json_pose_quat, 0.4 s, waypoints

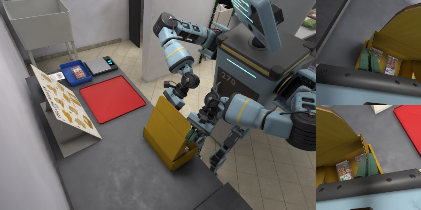R 517 -96 1036, 64 -11 -76, -20 -98 -2, 3. L 517 102 1036, 64 11 -76, 19 -98 2, 3. Base. Camera 936 370 1734, -45 -53 -72, -81 58 9
{"right": {"position": [0.517, -0.096, 1.036], "rotation": [0.024, 0.933, -0.099, 0.345], "gripper": 0.003}, "left": {"position": [0.517, 0.102, 1.036], "rotation": [0.024, -0.934, -0.091, -0.346], "gripper": 0.003}, "base": [0.000, 0.000, 0.000]}

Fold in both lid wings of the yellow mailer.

{"right": {"position": [0.489, -0.101, 0.996], "rotation": [0.029, 0.889, -0.054, 0.454], "gripper": 0.000}, "left": {"position": [0.491, 0.108, 0.991], "rotation": [0.032, -0.891, -0.051, -0.451], "gripper": 0.000}, "base": [0.001, 0.000, 0.000]}
